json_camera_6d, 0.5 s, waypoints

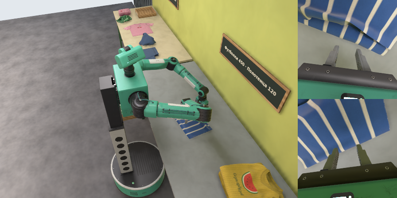R 317 184 1860, 6 74 67, 12 66 -74, 46. L 473 89 1948, 6 73 68, -59 -52 62, 43. Base. Camera 2297, -6 -73 -68
{"right": {"position": [0.317, 0.184, 1.860], "rotation": [0.991, -0.123, 0.047, 0.118, 0.663, -0.739], "gripper": 0.046}, "left": {"position": [0.473, 0.089, 1.948], "rotation": [-0.807, 0.436, -0.398, -0.587, -0.521, 0.620], "gripper": 0.043}, "base": [0.000, 0.000, 0.000]}

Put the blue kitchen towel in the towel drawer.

{"right": {"position": [0.288, 0.185, 1.900], "rotation": [0.921, -0.298, 0.249, 0.384, 0.603, -0.699], "gripper": 0.046}, "left": {"position": [0.476, 0.122, 1.952], "rotation": [-0.920, 0.306, -0.243, -0.386, -0.606, 0.696], "gripper": 0.043}, "base": [0.000, 0.000, 0.000]}
